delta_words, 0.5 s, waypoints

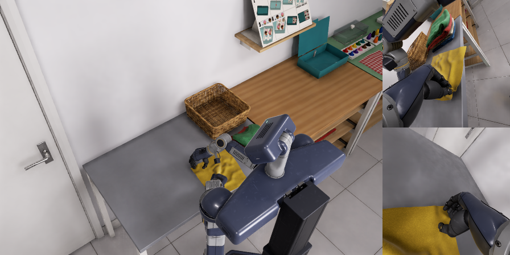R 38 1567 1185, -4 100 0, -100 -4 6, 34, tips 15 22 124, 21 71 125, 4 71 126, -13 72 121, -27 74 109. L 137 1545 1024, -10 99 14, -43 8 -90, 0, tips 15 -40 126, 20 -53 126, 3 -50 127, -12 -47 122, -28 -49 109. Base. Camera 2389, 0 73 69, 100 0 0

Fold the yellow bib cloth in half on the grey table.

R down 3 tipaway 0 open 1t500500501i500500500m500500500r500500500l500500500 L right 0t503475491i499514495m501508496r500500500l500499500 B500500500
